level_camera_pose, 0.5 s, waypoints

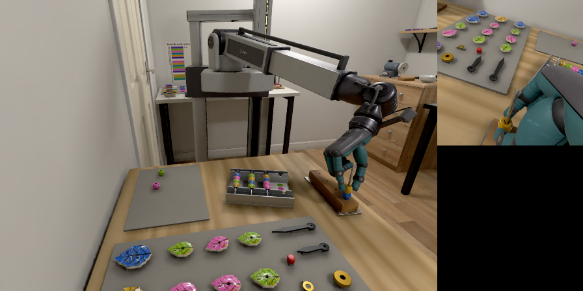R 296 305 454, 5 90 -43, -99 0 -11, 0, tips 16 33 122, 16 63 122, 7 33 70, -8 29 65, -18 31 57. Camera 372, -1 40 92, 100 2 0
R574576363505590457401500489000t500500500i500500500m500500500r500500500l500500500

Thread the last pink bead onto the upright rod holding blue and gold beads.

R574576363505590457401500489009t500494500i499505500m500502505r500500503l500500505
